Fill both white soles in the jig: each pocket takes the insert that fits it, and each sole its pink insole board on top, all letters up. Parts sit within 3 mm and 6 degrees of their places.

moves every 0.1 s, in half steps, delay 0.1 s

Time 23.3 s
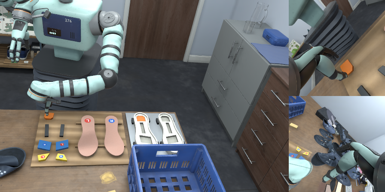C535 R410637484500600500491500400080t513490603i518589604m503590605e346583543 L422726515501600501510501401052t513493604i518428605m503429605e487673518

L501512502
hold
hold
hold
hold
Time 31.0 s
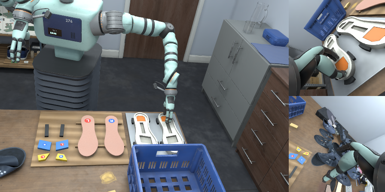C535 R410637484500600500491500400080t513490603i518589604m503590605e346584542 L565729532499600499483501598045t513488604i518431606m504431605e554650620

hold
Lt500506500
hold
L497494502t500509500i500496500m500497501
L496480501t499512499i500495499m500496500
L490462497t499513499m500498499
L469450486t499511499i500499500m500499499
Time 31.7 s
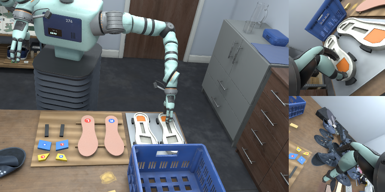C535 R410637484500600500491500400080t513490603i518589604m503590605e345584543 L564727532499600499483501599056t513495604i518428605m504427606e554649620

L446450471500498500500t500499501
L430468456500494500500t500494501
L416486449500492500500
L411494446500494500500
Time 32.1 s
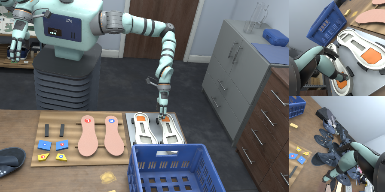C535 R410637484500600500491500400080t513490603i518589604m503590605e346584542 L552719524499600499480501598058t512497604i518427605m504427605e554650618

L409496447500494500500
L409496450500494500500
L409494450500494500500
L407494451500494503500
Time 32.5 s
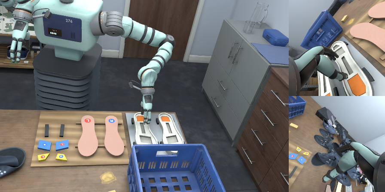C535 R410637484500600500491500400080t513490603i518589604m503590605e346584542 L532719512500600499475501597056t512495605i518427606m504427605e555661605

L407496451500494503500
L406496452500494500500
L407496454500494500500
L407496454500494500500
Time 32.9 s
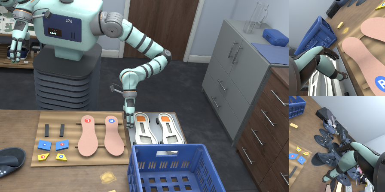C535 R410637484500600500491500400080t513490603i518589604m503590605e346584543 L512719501500600500470500595056t512495605i518427606m504427605e552673586

L407496454500494500500
L404494453500494500500
L406496455498494501500
L407496457498494501500
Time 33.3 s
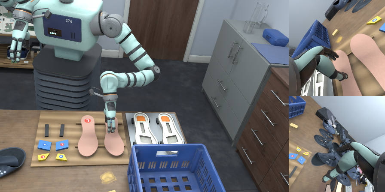C535 R410637484500600500491500400080t513490603i518589604m503590605e346584543 L492719490500600500465500594055t512495605i518427606m504427605e539687566

L405496458500492500500
L405496458500492500500
L404496459500494500500
L403496462500494500500
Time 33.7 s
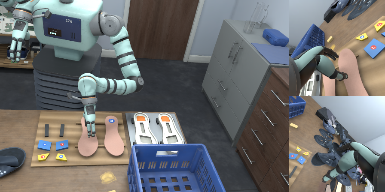C535 R410637484500600500491500400080t513490603i518589604m503590605e346584543 L471719480500600500460500592055t512495605i518427606m504427605e519696550

L406498465498494501500
L415506467497494500500
L430518473497494500500e443488466
L459528487
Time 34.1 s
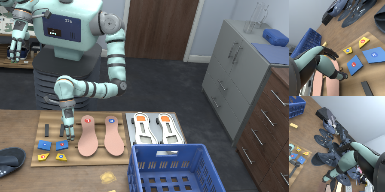C535 R410637484500600500491500400080t513490603i518589604m503590605e346584543 L451720472501600500455500590055t512495605i518427606m504427605e499697539

L485532497
L498530501
L503522500
L501512502
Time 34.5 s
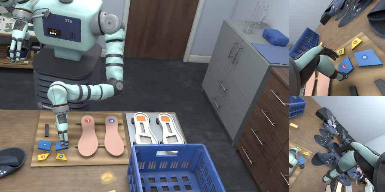C535 R410637484500600500491500400080t513490603i518589604m503590605e346584543 L447727471500600500455501589055t512495605i518427606m504427605e495696537

hold
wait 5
L501496502
hold
L501498502
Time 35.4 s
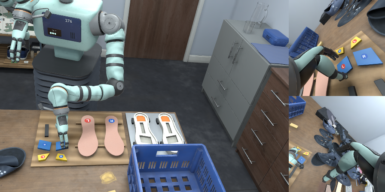C535 R410637484500600500491500400080t513490603i518589604m503590605e346584543 L448729470500600500455500589055t512495605i518427606m504427605e496696538

hold
hold
L500508503
L500518503
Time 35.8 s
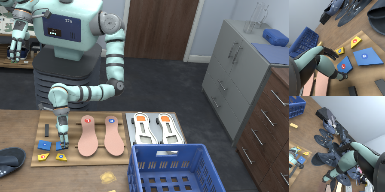C535 R410637484500600500491500400080t513490603i518589604m503590605e346584543 L448729470500600500455501589055t512495605i518427606m504427605e496696538

L500522503
L500518503
L500510503
L500500503501500502500
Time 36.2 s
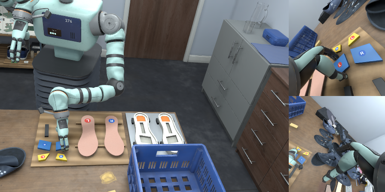C535 R410637484500600500491500400080t513490603i518589604m503590605e346584543 L448734471500600500455500589055t512495605i518427606m504427605e496697538

hold
Lt500498500i500502500m500503500
Lt500492500i500508500m500508500
Lt500499500i500501500m499500500
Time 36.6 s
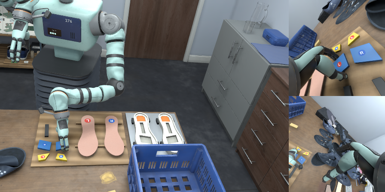C535 R410637484500600500491500400080t513490603i518589604m503590605e346584543 L448734471500600500455500589053t512494605i518429606m504428605e496697539

Lt500494500i500503500m500501500
Lt500497500i500504500m500504500
Lt500496500m500505500
Lt500501500i500501500m500505500
Lt500498500i500501500m500499500
